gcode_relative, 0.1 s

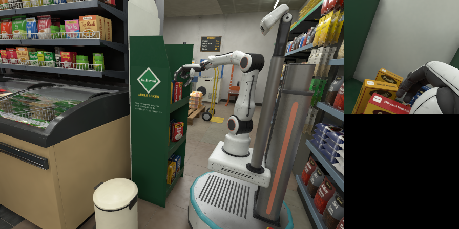R 551 -180 964, 37 30 -88, 91 8 41, 64, tips 21 24 177, 34 109 178, 9 109 178, -14 57 94, -30 56 85. Camera -14 1073 1093, 43 -86 -28, -89 -46 5

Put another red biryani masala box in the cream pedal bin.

G91 G1 X0.4 Y-1.0 Z-8.9 A0.3 B0.3 C0.0 S63.8
